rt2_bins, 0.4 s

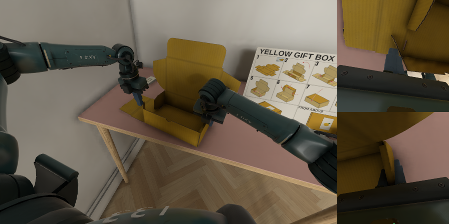R 548 41 24, 37 -6 -93, -14 -99 1, 9. L 498 339 73, 9 -12 -99, -13 -99 10, 0. Base. Head 24 41. Camera 105 33 435, 69 30 -65, 40 -92 0

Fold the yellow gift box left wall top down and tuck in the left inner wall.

0 128 128 128 128 128 128 255 131 78 128 129 138 127 255 128 128 128 128 128
